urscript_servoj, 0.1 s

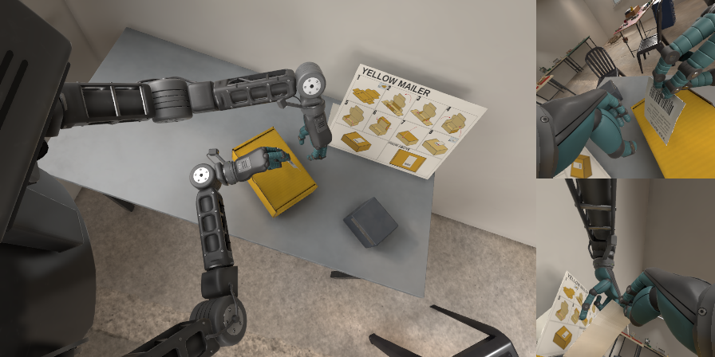R joints 43 4 -84 86 117 90 -86, 567 80 196, 92 -13 -36, 35 -9 93, 0, tips 9 49 119, 24 49 125, 6 56 127, -10 43 56. L joints 57 8 -27 55 58 -87 -58, 665 97 155, -1 3 -100, -20 98 3, 36, tips 15 -21 124, 24 -72 125, 6 -72 125, -10 -40 66. Torso joints 309. Base. Camera 310 -165 913, 25 26 -93, 91 -38 14
servoj([0.7452, 0.0754, -1.4620, 1.4924, 2.0427, 1.5622, -1.4956]) # right
rq_move(255) # right
set_thumb([0.009, 0.049, 0.119]) # right
set_index([0.024, 0.049, 0.125]) # right
set_middle([0.006, 0.056, 0.127]) # right
set_ring([-0.010, 0.043, 0.056]) # right
servoj([0.9862, 0.1439, -0.4643, 0.9545, 1.0131, -1.5234, -1.0123]) # left
rq_move(159) # left
set_thumb([0.015, -0.021, 0.124]) # left
set_index([0.024, -0.072, 0.125]) # left
set_middle([0.006, -0.072, 0.125]) # left
set_ring([-0.010, -0.040, 0.066]) # left
set_torso([0.309])
set_base([0.000, 0.000, 0.0000])

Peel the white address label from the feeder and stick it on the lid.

servoj([0.7457, 0.0755, -1.4623, 1.4908, 2.0424, 1.5599, -1.4961]) # right
set_thumb([0.020, 0.075, 0.103]) # right
set_index([0.017, 0.031, 0.115]) # right
set_middle([0.005, 0.033, 0.112]) # right
servoj([0.9858, 0.1450, -0.4639, 0.9558, 1.0133, -1.5240, -1.0119]) # left
set_index([0.024, -0.073, 0.125]) # left
set_base([0.000, 0.000, -0.0001])
